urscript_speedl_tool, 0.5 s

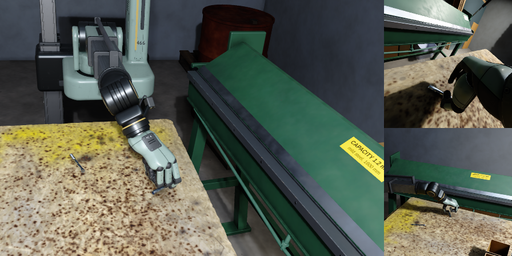R -7 622 815, 10 99 1, 74 -7 -67, 10, tips 17 29 106, 18 65 108, 6 44 74, -10 40 66. Camera 1544, 5 49 87, 99 -10 0

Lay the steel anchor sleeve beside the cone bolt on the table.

speedl(in_tool([0.011, -0.016, 0.027, 0.00, 0.00, 0.00]), a=5)
rq_move(229)
set_thumb([0.000, 0.000, 0.000])
set_index([0.000, 0.000, 0.000])
set_middle([0.000, 0.000, 0.000])
set_ring([0.000, 0.000, 0.000])
